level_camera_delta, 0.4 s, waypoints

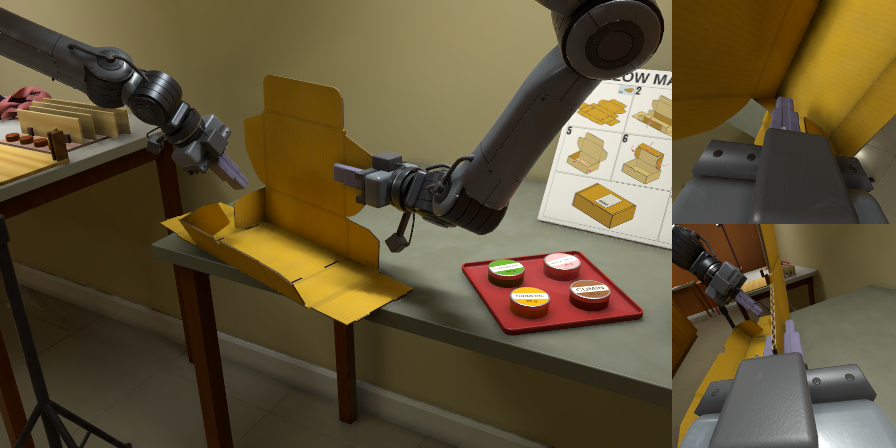R -5 378 1059, -68 3 73, 73 6 68, 6. L -196 415 1140, 52 81 26, -42 51 -75, 0. Base. Camera 532, -2 41 91, 100 5 0

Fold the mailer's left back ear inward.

R499510493497500500494 L488500498486472492515 B500500500
